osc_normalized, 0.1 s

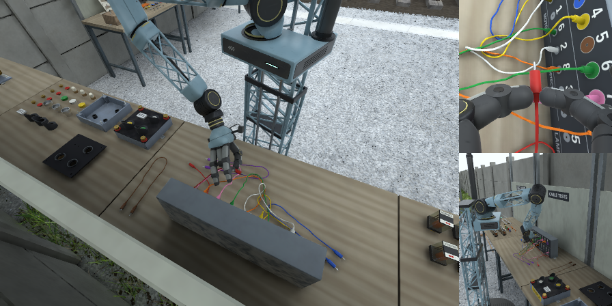R 456 227 181, 22 72 -66, 87 17 47, 6, tips 0 -15 158, 30 95 176, 0 14 161, -30 95 177. Camera 780 546 855, -43 -46 -78, -70 71 -3

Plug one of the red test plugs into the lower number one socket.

[-0.030, 0.089, 0.005, 0.003, -0.020, -0.099, 1.00, 0.000, 0.000, 0.000, 0.000, 0.000, 0.000, 0.000, 0.000, 0.000, 0.000, 0.000, 0.000]
